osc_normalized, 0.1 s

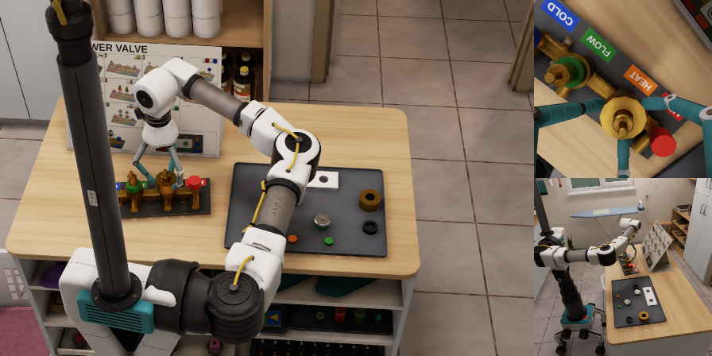R 528 99 79, 0 0 -100, 43 -90 0, 50, tips 0 -31 199, 27 16 199, -27 16 199. Base. Camera -690 -415 1495, 66 14 -74, 21 -98 1

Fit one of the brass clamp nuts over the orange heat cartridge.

[0.000, 0.000, 0.000, 0.000, 0.001, -0.353, 0.60, 0.000, 0.000, 0.000, 0.000, 0.000, 0.000, 0.000, 0.000, 0.000, 0.000, 0.000, 0.000]
